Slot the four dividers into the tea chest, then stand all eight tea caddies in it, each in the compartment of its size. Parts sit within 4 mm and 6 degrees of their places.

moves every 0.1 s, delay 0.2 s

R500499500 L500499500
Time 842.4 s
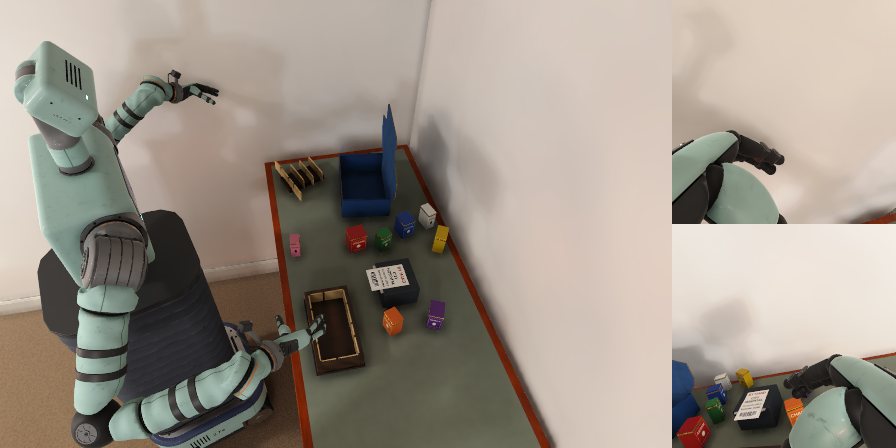C549 R481729377501546589600500499081t513490603i518589604m503590605e388723318 L399711575590543501512478403081t513510603i518411604m503411605e307727521

hold
R500498500 L500501500
Re501502498 L500503500e500504500
Re502504497 L501506500e500506501
Re502504496 L501507500e500508502
Re502504495 L500508500e500509501
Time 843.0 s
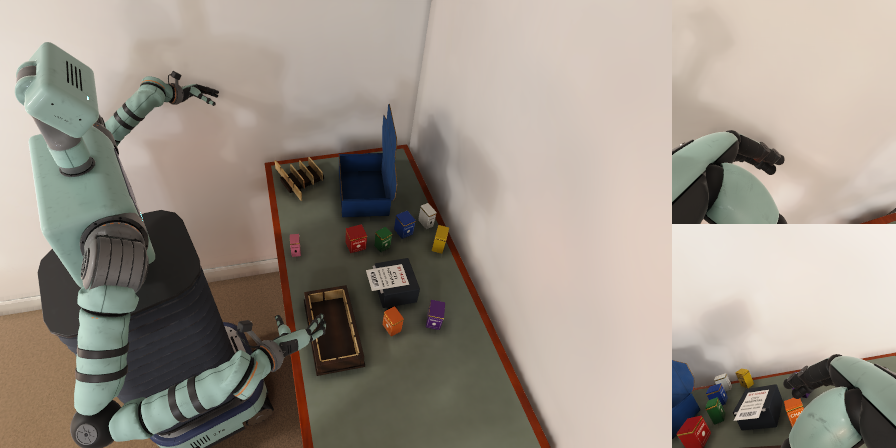C549 R481729377501546589600500499081t513490603i518589604m503590605e388723318 L399713575590543501512478403081t513510603i518411604m503411605e307727521

Re503505495 L500510500e499511501
Re503506495 L500512500e499512501
R500497500e503506494 L500514500e500514501
Re504506494 L500515500e500515501
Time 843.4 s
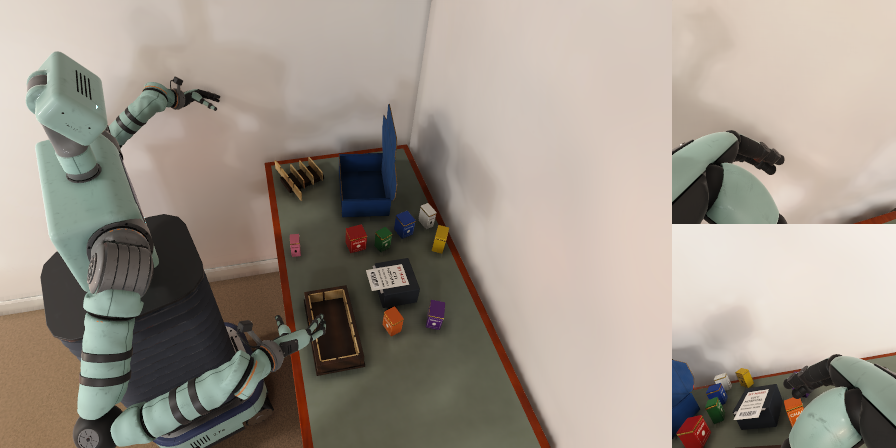C549 R481729377501546589600500499081t513490603i518589604m503590605e389725316 L399718574590543501512478403081t513510603i518411604m503411605e307732521

Re504507494 L500516500e500516501
Re504507494 L500517501e500517501
Re504507494 L500518500e500518501
Re504508495 L501519500e499518501
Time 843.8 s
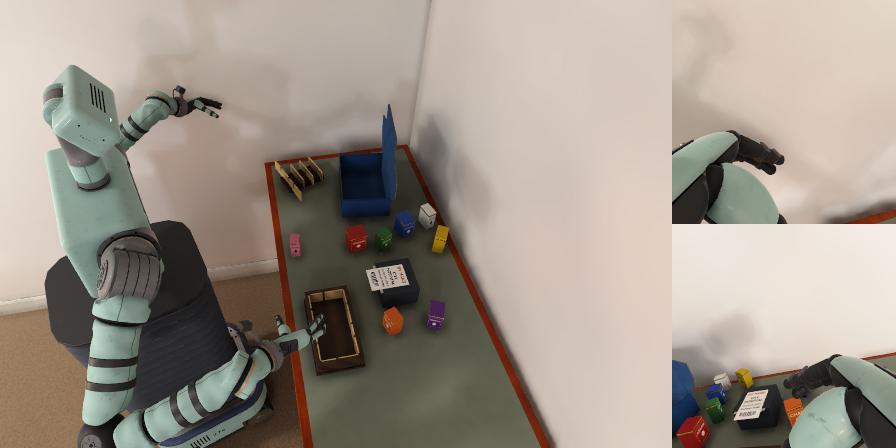C549 R481729377501546589600500499081t513490603i518589604m503590605e390728313 L399726575590543501512477403081t513510603i518411604m503411605e306738521

R500498500e504507495 L501520500e499518501
Re504507495 L500520500e499519500
Re504508496 L499521500e499519500
Re503508497 L500521500e499519500
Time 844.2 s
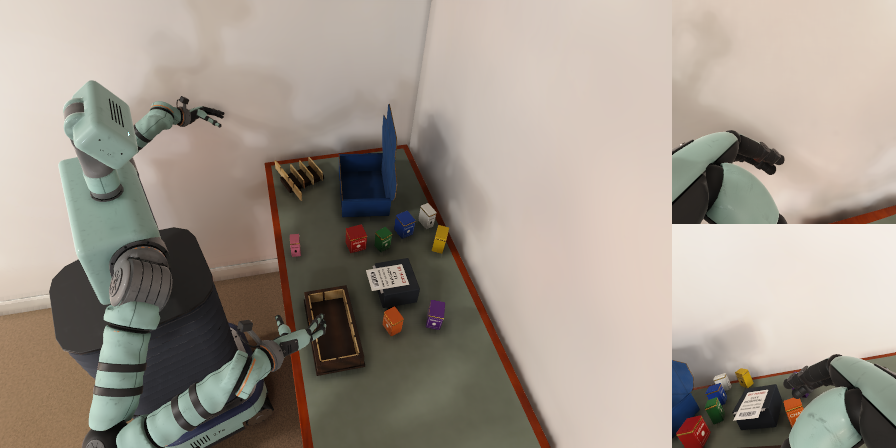C549 R481729377501546589600500499081t513490603i518589604m503590605e392731310 L400735575590543501512478403081t513510603i518411604m503411605e306747521

Re503508497 L500520500e500519500
Re503508498 L500520500500500501500e499519500
Re503508499 L499520500e499518500
Re503509499 L499519500e498517499
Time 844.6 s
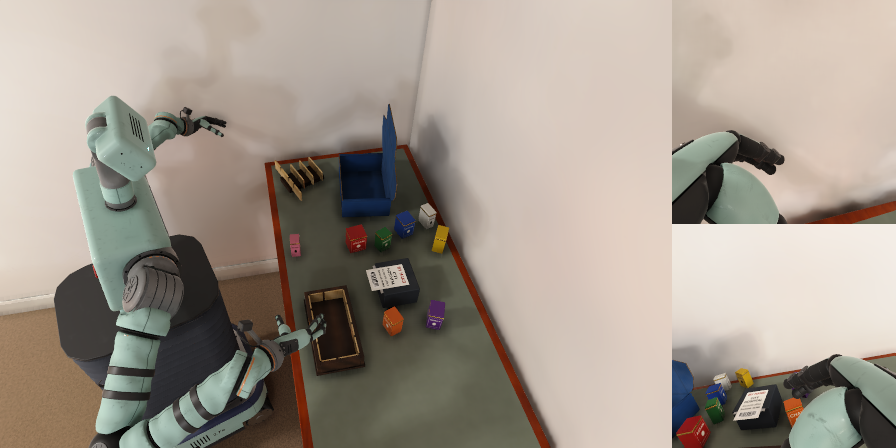C549 R481729377501546589600500499081t513490603i518589604m503590605e394734308 L400745575590544501512477403081t513510603i518411604m503411605e305756521

Re503509500 L500518500e498517499
Re503509500 L500517500e498516500
Re503510501 L499517499e497515500
R499499500e503510501 L499515499e497514501
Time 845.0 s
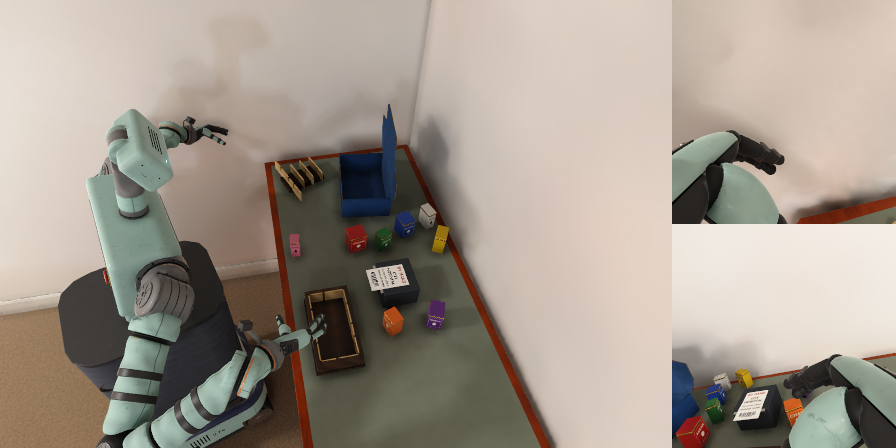C549 R481728377501546589600500499081t513490603i518589604m503590605e396737308 L400754575590544501512478403081t513510603i518411604m503411605e305763521

Re503510502 L500513500500500499500e498513502
R500500500e503510502 L500511500e498511502
Re503508502 L499509499e498509501
Re502506501 L499508499e498507500
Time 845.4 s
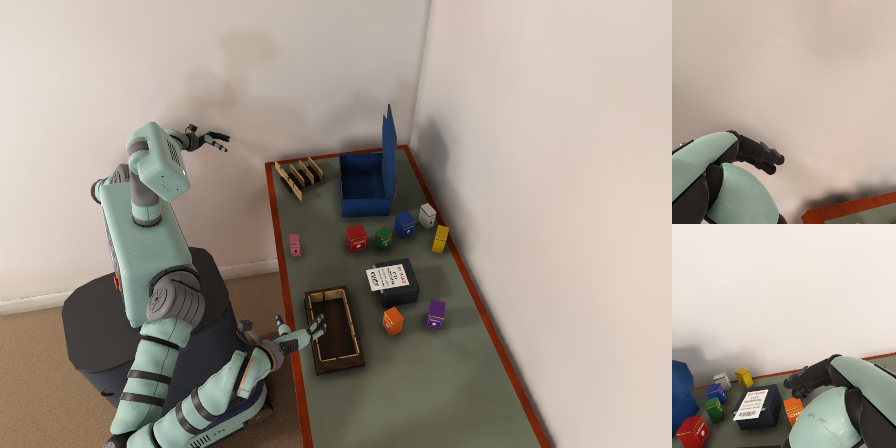C549 R481729377501547588600500499081t513490603i518589604m503590605e397741308 L400761575590544501512477403081t513510603i518411604m503411605e304770521

L499506500e499505500
L498505500e499504499
R499500499 Le499502499
hold
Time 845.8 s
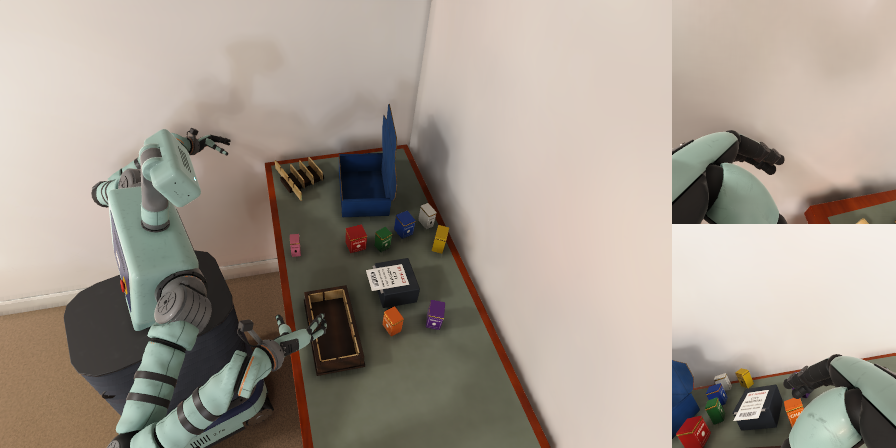C549 R481729377501546589600500499081t513490603i518589604m503590605e398744309 L400765575590544501512477403081t513510603i518411604m503411605e303773522

hold
hold
L512500492500505500500t500497501i500503501m500503500
L525500485500509500500t500492501i500509501m500509500
L528500484500510500500t500488501i500511501m500512500
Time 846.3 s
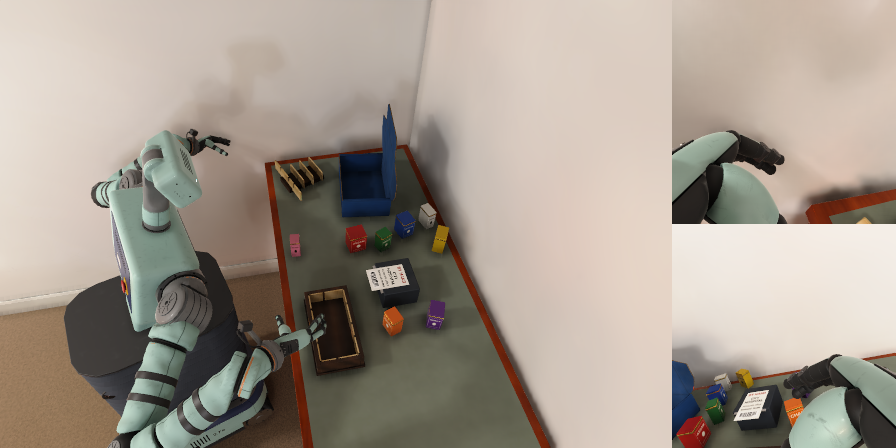C549 R481729377501546589600500499081t513490603i518589604m503590605e398744309 L399765575590543501512477403081t513510603i518411604m503411605e302773522

L526499485500509500500t500488500i500512500m500512500
L515499490500506500500t500489500i500510500m500512500
L504499496t500489500i500511500m500512500
Lt500487500i500511500m500512500
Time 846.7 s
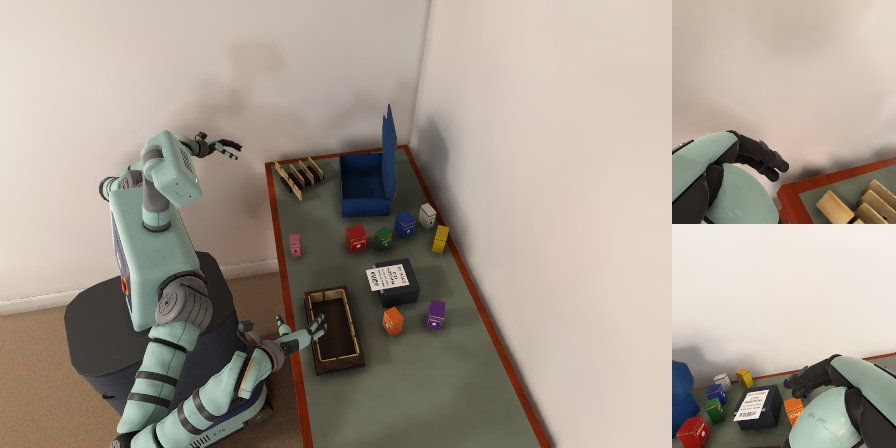C549 R481729377501546589600500499081t513490603i518589604m503590605e398744309 L411766568589544489499478403063t513499605i518423606m503422605e308773529

Lt500488500i500511500m500512500
L499499500t500490500i500512500m500512500
Lt500490500i500506500m500508500
Lt500497500i500507500m500505500
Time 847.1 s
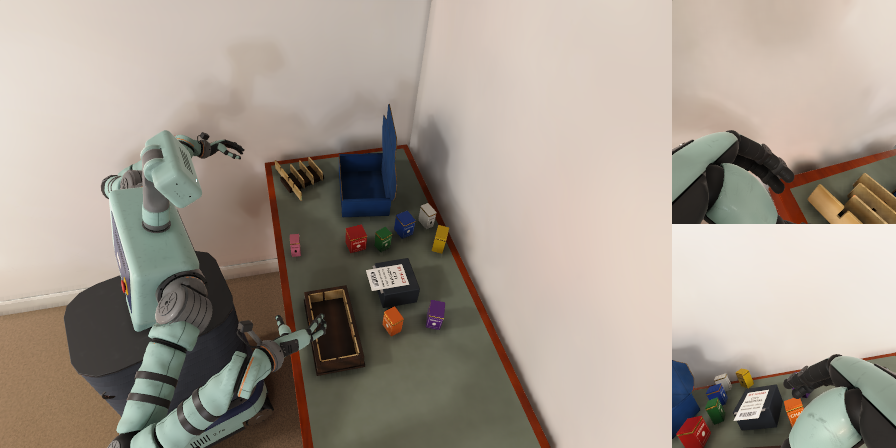C549 R481729377501546589600500499081t513490603i518589604m503590605e398744309 L413765567589544487497478403035t513485605i518437606m504437605e308773530

L499498500t500496500m500503500
Lt500497499i500504499m500502499
Lt501489497i500508498m500504499
Lt500499500i500501500m500501500
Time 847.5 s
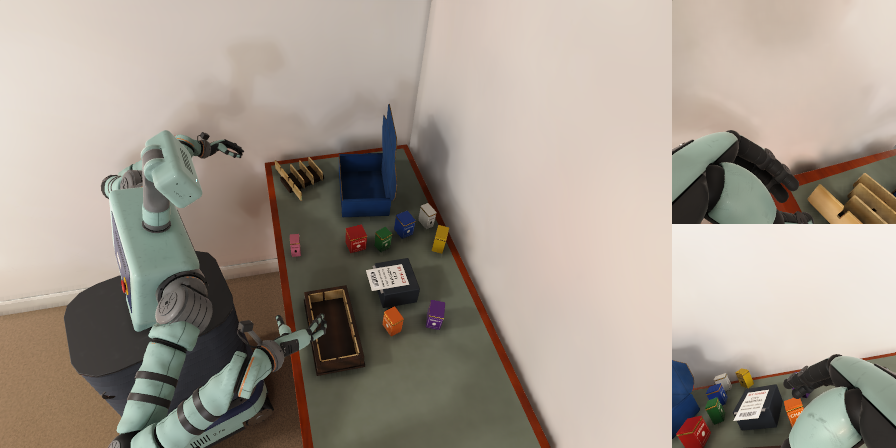C549 R481729377501546589600500499081t513490603i518589604m503590605e398744309 L413765567589544487497478403019t513478605i518446606m504446605e308773530

Lt500495499i500504499m500502500
Lt499503501i500497500m500499500 B498497496
Li500497500m500499500 B492490483
B484481465
